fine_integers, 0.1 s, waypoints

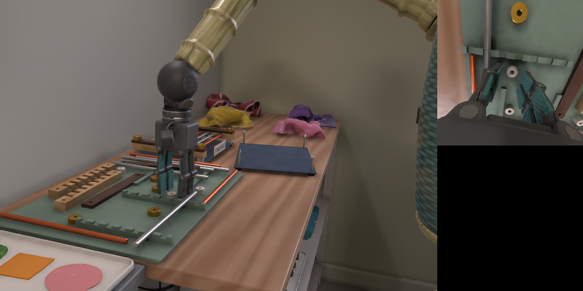R 663 87 36, 0 0 -100, 100 2 0, 39. Base. Camera 147 862 366, 46 -86 -24, -88 -48 5
66350,8735,3582,-21934,-22476,7,3924,0,0,0

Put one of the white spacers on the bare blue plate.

66290,8685,3284,-21946,-22478,-15,3924,-1,0,-14
